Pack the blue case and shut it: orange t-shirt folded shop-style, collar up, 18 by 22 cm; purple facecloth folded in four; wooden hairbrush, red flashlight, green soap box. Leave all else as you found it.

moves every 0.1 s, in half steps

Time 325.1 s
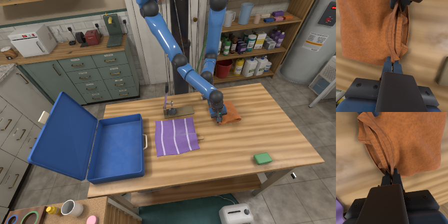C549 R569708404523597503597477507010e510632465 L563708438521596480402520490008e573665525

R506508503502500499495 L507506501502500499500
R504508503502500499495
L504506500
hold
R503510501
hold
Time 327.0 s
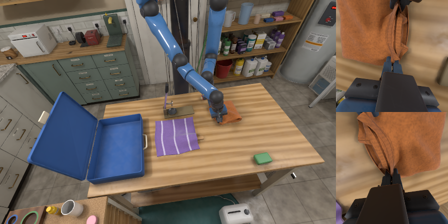C549 R570708404524597503597476507009e511632465 L563708438522596480402520491008e573665525

hold
hold
hold
hold
L504508500
hold
L503506501
hold
hold
hold
hold
hold
L504508500
hold
L503506501
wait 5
L504508500
hold
L503506501
hold
hold
hold
hold
L504508500
hold
L503506501
hold
hold
hold
R501506502 L503504501
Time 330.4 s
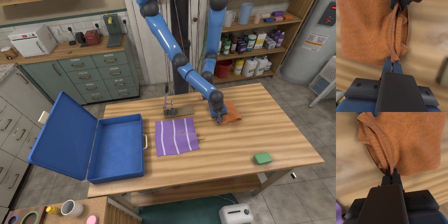C549 R570708404524597503597476507009e511632465 L563708438522596480402520490008e573665525

R501494502e503484501 L503492501e500486500
R501478502e503464498 L503476501e500468500
R503460501e503456501 L502460499e500458500
R501448502e499462503 L500448500e499458498
R499450503e499464503 L498448501e499458498
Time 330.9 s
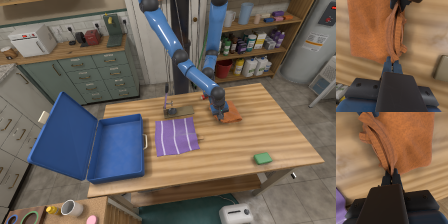C549 R570700404524597504597476507009e511624465 L564700438522596481402520490008e573657525

R498456501e499460503 L498454501e500460500
R500458500e500460500 L500458500e500460500
R500460500e500460500 L502462499e500460500
R500462500e500458500 L502462499e500460500
R500464500e502456499 L500464500e501460502
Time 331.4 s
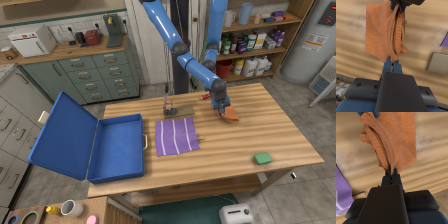C549 R570688404524597504597476507009e511613466 L564688437522596481403520490008e573645524

R500474500e504454495 L498474501e502462503
R498488501e503474496
hold
R500500500
hold
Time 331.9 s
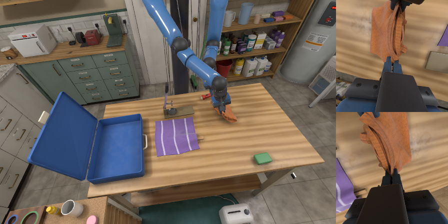C549 R570685404524597504597476507009e511607465 L564685438522596481403520490008e573640525

hold
L501498502
R499490498498502501500 L501490502
R498478497497502502500 L502478499497502499500
R495470496496504500500 L503470494496504500500
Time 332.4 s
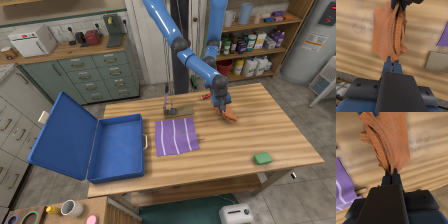C549 R570683404523597502597477506009e510608466 L564682437522595480402520491008e573640525

R493468492496506500500 L505468493496506500500
R492468491496506500500 L505466493495506498500
R493468488494508501500 L504468491495508498500
R490468487494510501500 L506470490496510500500
R490470487494510501500 L507470487496510500500
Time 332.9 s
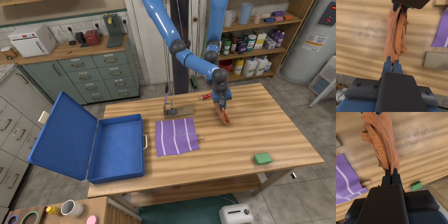C549 R568674401522597495598478501009e508613469 L565674435520594474402520497008e573640525

R490470487494510501500 L507470487495510498500
R489470485494512501500 L507470487495512498500
R487470485493514499500 L507470484495514498500
R484472484493516499500 L505470481494516497500
R480472481493518499500 L506472478494518497500
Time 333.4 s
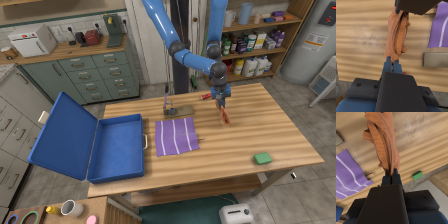C549 R564666397521597486597478490009e506615470 L567665430518593466403521508008e574640523

R478470478490522499500 L504472475494520497500
R476472477489524497500 L503472473494522497500
R474472478491524496500 L504472470495524496500
R472474479494526497500 L503472469494524494500
R472474479493528495500 L502474467494526494500
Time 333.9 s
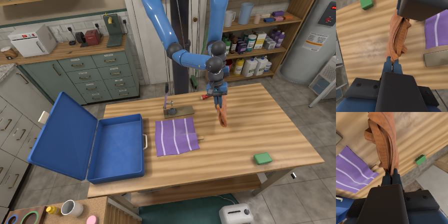C549 R557658391519595474592474471009e503618472 L568658422513590458407526527008e573639518

R471474477493528495500 L502474467496526493500
R469474478494528494500 L499474466496526493500
R468474479493530492500 L495474464495526491500
R465474478493530492500 L494472460495528491500
R462474478493530492500 L491472459495528491500
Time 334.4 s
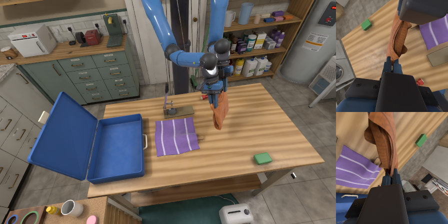C549 R549651385516591463579466449009e500620472 L568651412507587452419534549007e573637510

R459476480495530491500 L490474458495528491500
R460478481494530490500 L487476457497528490500
R461478483494528490500 L485478458496528489500
R462480485494528490500 L484480459496528489500
R463482487496528489500 L482482460496526489500
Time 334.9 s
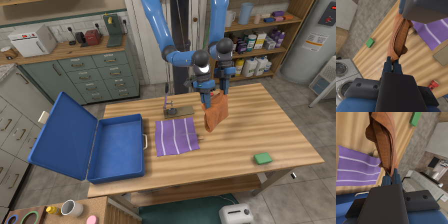C549 R539645380514588455561457434008e495622473 L565645401503585448437542565007e572634500

R464486488496528489500 L482484460495526487500
R465486490496528489500 L481486462495526487500
R465486490496526489500 L481486462496524489500
R465488490496526489500 L479488463496524489500
R466490492496526489500 L477490463495524487500
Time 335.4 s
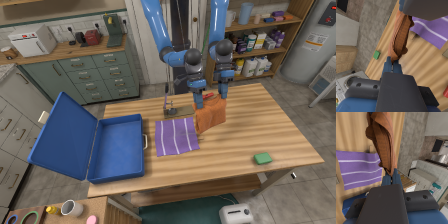C549 R529641376511585448537448423008e492624474 L560641390499583445460550576007e570630492

R467490494496526489500 L477490463497524486500
R466492496498524488500 L475490464497524486500
R466494496498524488500 L474492466497522486500
R474496499497520490500 L479494475496516489500
R488496500 L490498490
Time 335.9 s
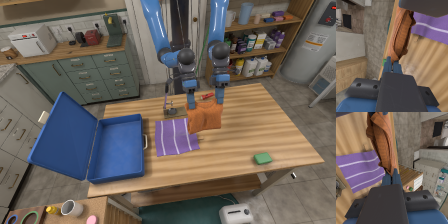C549 R519640375507582443511443419008e488626475 L552639379498582442486557581007e567625485

hold
hold
hold
R500500500 L500498500500502500500
hold
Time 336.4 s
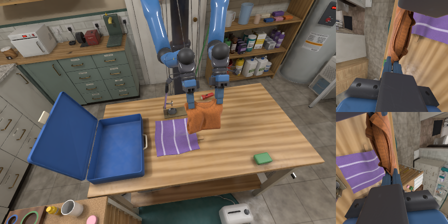C549 R519639375507582443511443419008e488626475 L552639379497581442486557581007e567625485

hold
hold
hold
hold
hold
hold
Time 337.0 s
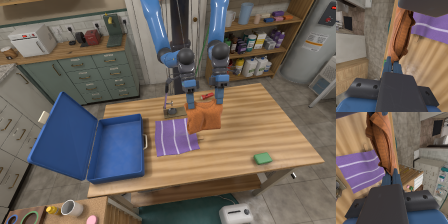C549 R519639375507582443511443419008e488626475 L552639379497581442487557581007e567625485

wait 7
B500499500
B500495500
B500488500
B500481500
B500474500
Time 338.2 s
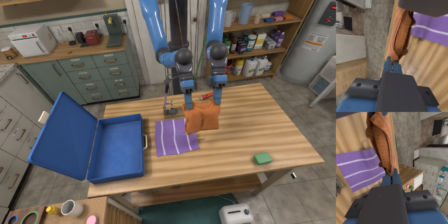C549 R515639374506582443511443419008e483626475 L548639379497581442486557581007e562625484

B500468500
B499462500
B499457500
B500452500
B500448500
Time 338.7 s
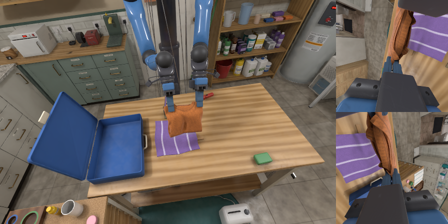C549 R492639372507582443511443419008e461626472 L526639376497581442487557581007e540625482

B499445500
B499442500
B500440500
B500439500
B500438500
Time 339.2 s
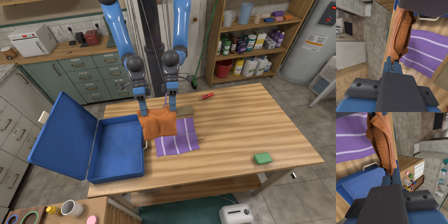C549 R460639368507582443511443419008e429626468 L493639372497581442487557581007e508625478

B499439500
B499441501
B500444501
B500446500
B499449500
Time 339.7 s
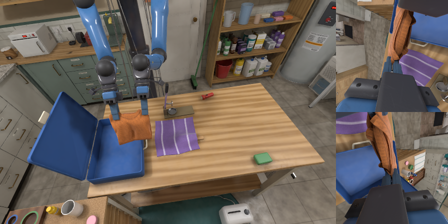C549 R427639364507582443511443419008e397626465 L461639369498581442487557581007e476625474

L503500501 B499454500
B500460500
B500465500
B500471500
B500477500
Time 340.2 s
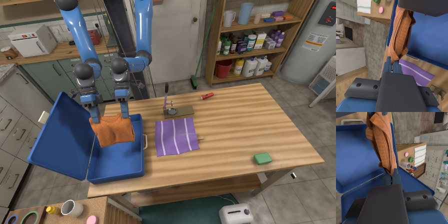C549 R406639362507582443511443419008e375626462 L439639366498581442487557581007e454625472

B500484500
B500491500
hold
hold
hold
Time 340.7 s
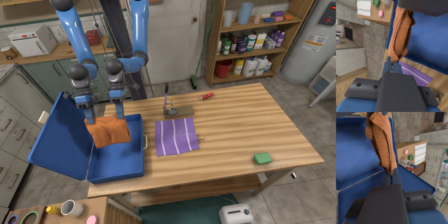C549 R401639361507582443511443419008e371626462 L435639366498581442487557581007e450625471

hold
hold
hold
hold
hold
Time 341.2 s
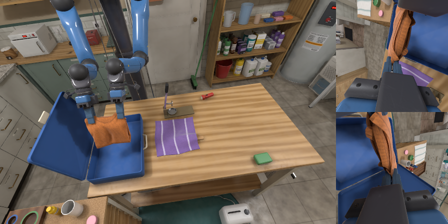C549 R401639361507582443511443419008e371626462 L435639366497581442487557581007e450625471

hold
R506512485 L507512484
R510524469 L509526467499500498500
R509530463497500499500 L509530463
R509532463 L509530463497500499500
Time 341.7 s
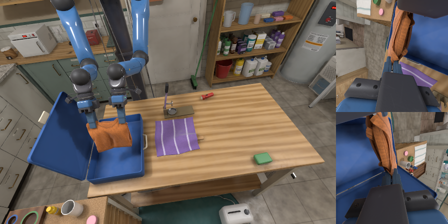C549 R403644356507582443511442419008e372624459 L437644360498581442487558581007e450623469

R508530466 L509530467
R508528470 L509530472
R509528474 L510528474
R508532477 L509530474499500498500
R508532477 L507532475
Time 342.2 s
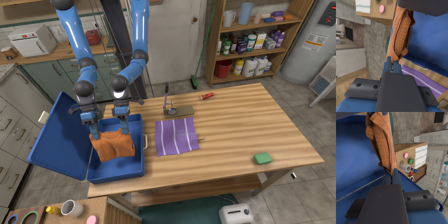C549 R406653347507581442511442419008e373620454 L439653352498581441487558580007e451620464

R505532476499502498500 L507534475
R505534476 L508534477
R508534477 L508534477
R507534480 L507536480
R506534485 L505534484
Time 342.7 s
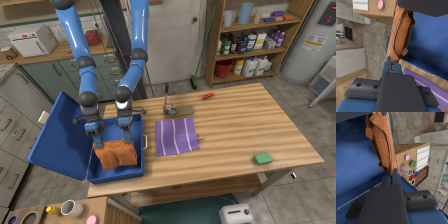C549 R408663340507581442510442419008e375615449 L441663345499581441487558580007e452615459

R502532492 L502532492
R501530497 L502530499
R498530508 L499530507502498499500
R496528518502500499500 L498528517
R496526525504500500500 L496528525504500500500
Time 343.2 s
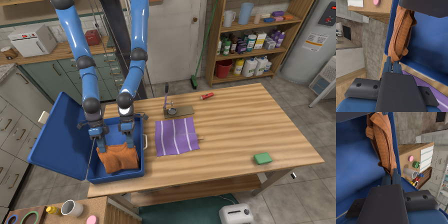C549 R408672341507582443510442419008e375615449 L441672345499581442487558581007e451615458

R496526530507500501500 L496528530507502501500
R498526533509500500500 L497526531508502502500
R496528534509500500500 L496528534508500502500
R495526532508502502500 L495524532507500501500
R495526532510502501500 L495526532509500500500
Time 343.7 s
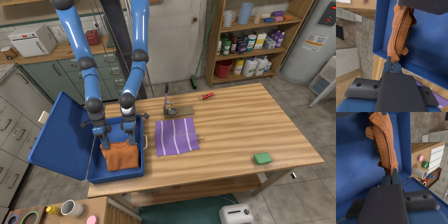C549 R407680350506586449511449415008e374619453 L440680354498585448487552585007e452619463

R495524532509500500500 L497526531510500501500
R494526533510500501500 L496526534510500501500
R495526535510500501500 L497524536510500501500
R496524534510500501500 L496524537510500501500
R496524537512502500500 L496524537512502500500
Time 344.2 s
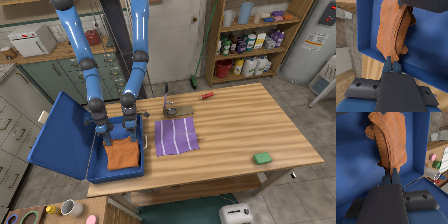C549 R405687359505590457512457411008e373623458 L439687363497590456486543589007e452623468

R496522537512502500500 L495524535512502500500
R495524535512500500500 L496524534510500501500
R495522535513500502500 L497522536510500501500
R495520535513500502500 L496520537512500500500
R494522538512500500500 L496522537513500499500
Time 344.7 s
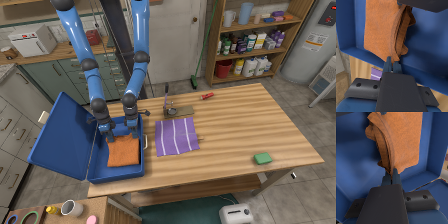C549 R404693369504594467512467406008e372625461 L438693373496594466486534593007e452625472

R494522538510500501500 L495520535512500500500
R495520535511500503500 L496520537511500499500
R495518535513502502500 L497518536511500499500
R495516535512502500500 L496516534510500501500
R495512532510500501500 L495514532510500501500
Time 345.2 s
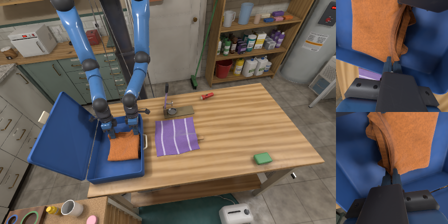C549 R402699378503597477512476404008e371628465 L437699383496597475486524596007e452628475

R495510532510500501500 L495512532509502500500
R495510532507500501500 L495508532507502501500
R497508531507500501500 L497508531508500502500
R499508526507500501500 L498508524507500501500
R498510517507500501500 L498508517504500500500
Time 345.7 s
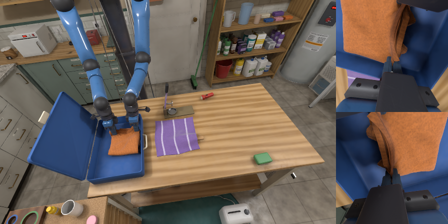C549 R402701387502599483513483402008e369630469 L436701391495598483487517598007e452630479

R499510510505500502500 L499510510504500500500
R498510505 L500512504
R499510503503500501500 L499510503503500501500
R499510503 L500510504
L501506502
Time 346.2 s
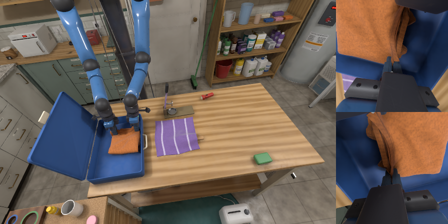C549 R401704388502599486513486402008e370630468 L435704393495599485487514598007e452630479

R499502503
hold
hold
hold
hold
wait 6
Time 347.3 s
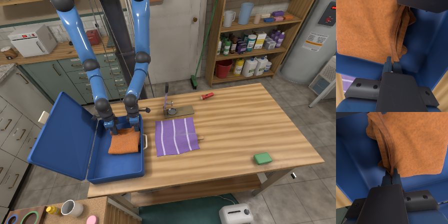C549 R401705388502599486513486402008e370630469 L435705393495599485487514598007e452630479

R500502500
R500504500
R500504500 L500502500
R500506500
hold
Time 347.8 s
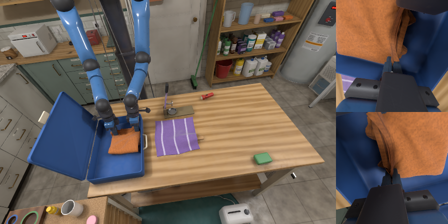C549 R401706388502599486513486402008e370630468 L435705393495599485487514598007e452630478

R499504498
R499506498
hold
hold
L500502500
hold
R500504500
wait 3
R497504499500500500510 L500502500500500500506
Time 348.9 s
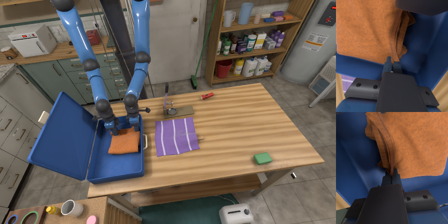C549 R401706388502599486513486402008e370629468 L435705393495599485487514598007e452630478

R498504501500500500505 L501502502
R498504505500500500510 L500502504500500500510
R498504505 L499502503
R498502505501500502505 L499500503500500500504
R498504505 L497500504
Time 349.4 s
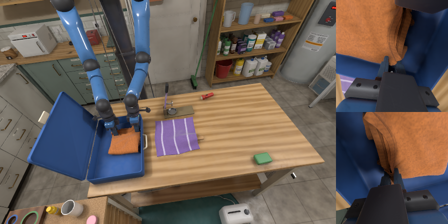C549 R401707389501599486513486402018e369630469 L435705394494599485487514598021e452630480

R499504507500500500514 L498502505500500500505
R498502505 L498502505
R498502505500500500505 L500500504500500500504
R498504505 L500502504
R500504504503500501504 L500504504500500500504
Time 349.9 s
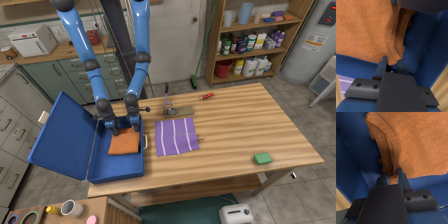C549 R401707391502599486513486402037e369631470 L435706395494599485487514598034e452631481

R498504505 L498502505502500499500
R498504505503500501505 L498500505503500501505
R499504507504500500500 L499500503503500501500
R498504505504500500505 L500502504503500501504
R498506505 L498502505503500501500
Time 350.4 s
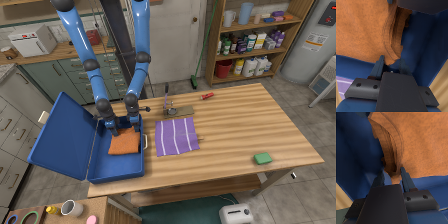C549 R401708392502599488513488402047e369631470 L435706397494599487487512598043e452631481

R498504505503500501505 L498502505503500501504
R499504507505500502500 L499502503503500501500
R499504507504500500505 L499502503504500500505
R499506507503500501500 L500502504
R498506505503500501505 L500502504502500499504
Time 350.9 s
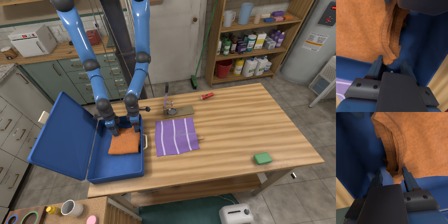C549 R401708394501600490513490401062e369631471 L435706398494599490487510599056e452631481

R499506507 L498502505
R498504505503500501500
R498506505 L501502502
L500502500
hold
hold
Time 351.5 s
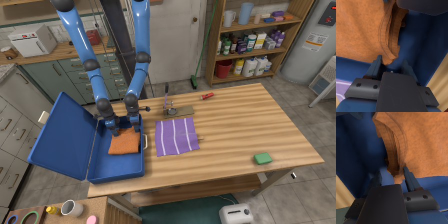C549 R401708394501600490513490401062e369631471 L435707398494599490487509599056e452631481

hold
R499490503504500500500 L499488498502500499500
R501474502505500502500 L498472497503500498500
R503466496 L498466497503500496500
R503462496503500501500 L496466497503500496500
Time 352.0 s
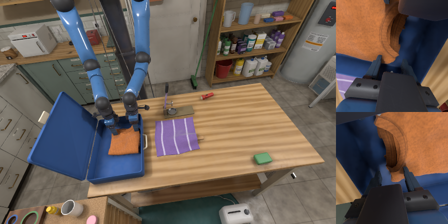C549 R401704394501600492513492401062e369631471 L434703398495599491487508599056e451631481

R503462496 L496466497503500496500
R503464496 L498466497503500496500
R501464497503500501500 L498466497
R501466497 L498468497501500497500
R501480497 L499480498
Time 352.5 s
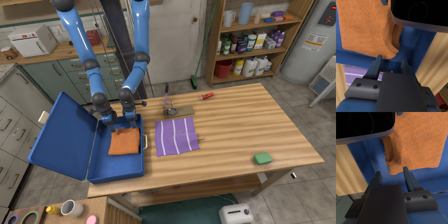C549 R401693393500600494513494401062e369631470 L434693397499600493487507599056e450630480

L499494498502500499500
hold
hold
R501506490502502499484 L497508490500500500486
R502516483502502499468 L494516481502500499472
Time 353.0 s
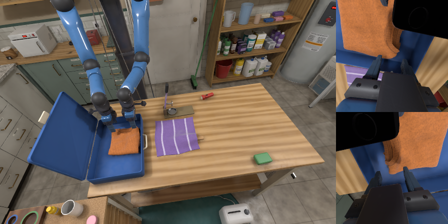C549 R401693392501600495512495401062e370630469 L433693396499600493487506599056e450629478

R501518481502500499500 L493520479
R501518486502500499460 L493518483502500499460
R501518490502500499460 L494516490503500498471
R500518496503500501463 L495516496
R500514500 L498516501503500501500
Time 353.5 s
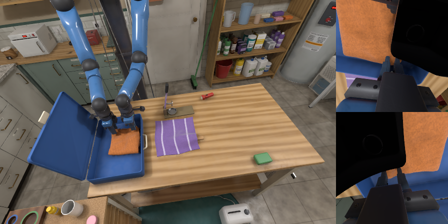C549 R402699389501600497512497401022e371627463 L431698392500600496487504599014e448625471

R498514505502500499500 L499516507
R498516508503500501500 L499514510503500501500
R497516511503500501500 L496514514
R498516517503500501500 L496514518503500501500
R497514520503500501500 L497514523
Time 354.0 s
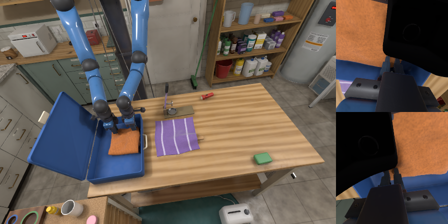C549 R401703391500600500512500401014e371627464 L431702395500600499487501599014e448625472

R498508513 L497508515
hold
hold
R500500500
hold
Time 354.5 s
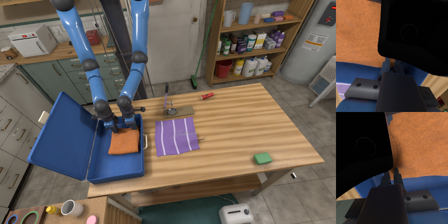C549 R401704393500600500512500401014e371627465 L431703397500600499487501599014e448626473

R500502500
L501500502
R501502502 L501502502
R501504502
R500504500 L500500500
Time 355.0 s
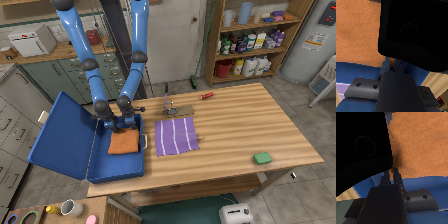C549 R401705393500600500512500401014e371627465 L431704397500600499487501599014e448626473

hold
R498502501
hold
R500502504 L500502504
R500502509 L498502508
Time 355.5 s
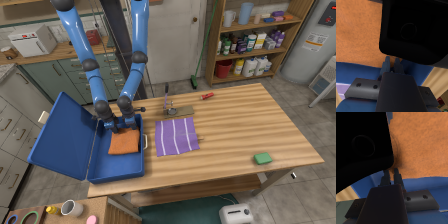C549 R401705393500600500512500401014e371627465 L431704397500600499487501599014e448626473

R499502510 L497500511
R497502511 L500500512
R498502513 L499502510
R500502512 L499502510
R499502510 L499500510
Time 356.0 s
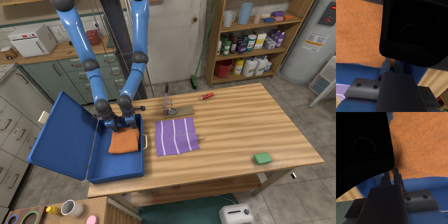C549 R400706396500600500512500401014e370629468 L430704400500600499487501599014e448628476

R499504510 L499500510
R500504512 L499502510502500499500
R499502510 L500500509
R499502507
L499500503
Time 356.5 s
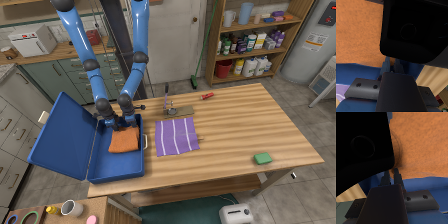C549 R400706398500600500512500401014e369631470 L430704402500600500487500599014e449629478

hold
hold
hold
R500478500 L500480500
R500456500 L500458500
